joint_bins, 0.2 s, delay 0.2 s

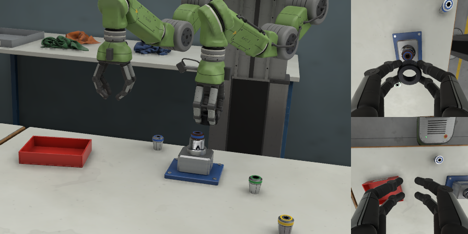R joints 24 -12 57 74 105 165 -9, 443 -357 170, 0 0 -100, 0 100 0, 23, tips 18 -21 145, 18 19 145, -18 19 145, -18 -19 145. L joints -31 30 15 67 121 146 146, 531 -76 159, 0 0 -100, -99 12 0, 30, tips 19 23 146, 18 -23 146, -18 -24 146, -18 24 146. Torso joints 844. Base. Camera 1787 73 544, -94 -18 -30, -20 98 5

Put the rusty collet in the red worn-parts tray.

108 124 139 115 144 111 163 59 128 128 128 128 128 128 128 128 128 128 128 128 144 102 151 136 113 145 97 30 128 128 128 128 128 128 128 128 128 128 128 128 128 128 128 128
